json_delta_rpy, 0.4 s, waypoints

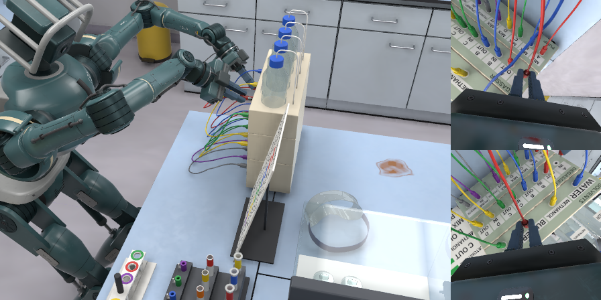R 539 150 250, 71 36 -61, -1 86 50, 12. L 537 351 163, 71 -35 -61, 1 87 -49, 12. Base. Camera 771 -1043 1048, -18 75 -64, 97 23 0

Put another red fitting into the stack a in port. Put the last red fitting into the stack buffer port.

{"right": {"position": {"x": 16.7, "y": 5.7, "z": -6.1}, "rotation": {"roll": 0.1, "pitch": -0.1, "yaw": -0.3}, "grip": 0.00}, "left": {"position": {"x": 16.6, "y": -5.5, "z": -4.4}, "rotation": {"roll": 0.2, "pitch": 0.3, "yaw": 0.8}, "grip": 0.00}}
